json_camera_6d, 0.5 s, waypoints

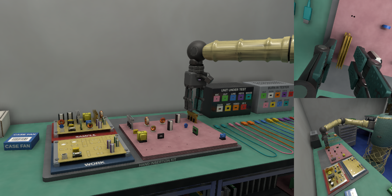R 199 34 1031, -3 97 23, -94 5 -35, 34. Camera 359, 3 -97 -23
{"arm": {"position": [0.199, 0.034, 1.031], "rotation": [0.351, 0.224, -0.909, -0.936, 0.051, -0.349], "gripper": 0.034}}

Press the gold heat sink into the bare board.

{"arm": {"position": [0.199, 0.038, 1.032], "rotation": [0.350, 0.225, -0.909, -0.936, 0.054, -0.347], "gripper": 0.034}}
